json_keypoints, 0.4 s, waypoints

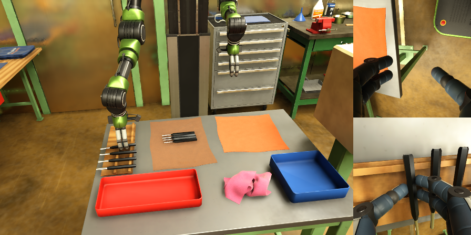R 578 -280 884, 22 4 -98, 96 17 22, 8, tips 0 -13 144, 12 12 147, -12 12 146. L 170 222 1019, 32 0 -95, -95 0 -32, 55, tips 0 37 146, 12 -36 147, -12 -36 147. Base. Camera 1425 -12 1560, -84 -4 -54, -3 100 -4
{"right": {"points": [551.9, -284.6, 1000.6, 564.2, -282.1, 880.4, 591.3, -277.3, 886.6], "thumb": [0.0, -13.4, 144.4], "index": [11.5, 11.7, 146.5], "middle": [-11.5, 12.2, 146.2]}, "left": {"points": [130.8, 221.7, 1132.1, 134.1, 222.3, 1006.4, 205.1, 222.2, 1030.7], "thumb": [0.0, 36.6, 145.6], "index": [11.5, -35.6, 147.1], "middle": [-11.5, -35.6, 147.1]}, "base": [0.0, 0.0, 0.000]}

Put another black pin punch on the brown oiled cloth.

{"right": {"points": [544.2, -280.0, 1023.1, 566.7, -275.5, 904.9, 585.6, -272.2, 910.3], "thumb": [0.0, 0.4, 138.5], "index": [11.5, -0.3, 141.4], "middle": [-11.5, 0.5, 141.6]}, "left": {"points": [130.4, 221.7, 1132.1, 133.6, 222.3, 1006.4, 204.8, 222.2, 1030.8], "thumb": [0.0, 36.8, 145.6], "index": [11.5, -36.1, 147.0], "middle": [-11.5, -36.1, 147.0]}}
